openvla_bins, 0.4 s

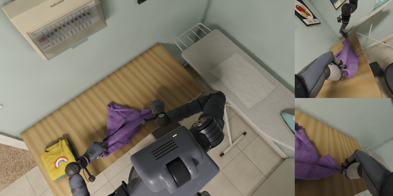R 43 72 1250, -3 25 97, -18 -95 24, 0, tips 14 40 125, 21 50 126, 2 47 125, -13 47 122, -28 49 109. L -246 303 1156, 25 14 96, -57 82 3, 0, tips 13 -42 125, 22 -49 125, 6 -52 126, -13 -47 122, -27 -49 109. Base. Camera 1266, 0 -38 -92

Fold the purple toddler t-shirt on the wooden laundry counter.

136 135 129 121 131 131 0 128 128 128 128 128 128 128 128 128 128 128 128 128 128 128 132 135 128 128 128 129 0 128 128 128 128 128 128 128 128 128 128 128 128 128 128 128 128 128 128
